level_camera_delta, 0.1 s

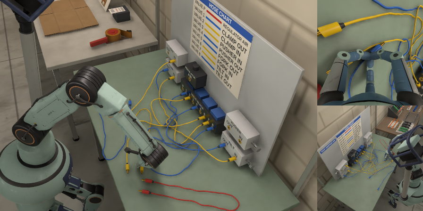R -65 1095 802, -19 81 55, 70 -28 66, 0, tips 0 -6 134, 6 4 135, -7 4 135. Base. Camera 1105, 0 70 72, 100 0 0

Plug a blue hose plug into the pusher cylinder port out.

R500501500t500505496i494495494m508495493
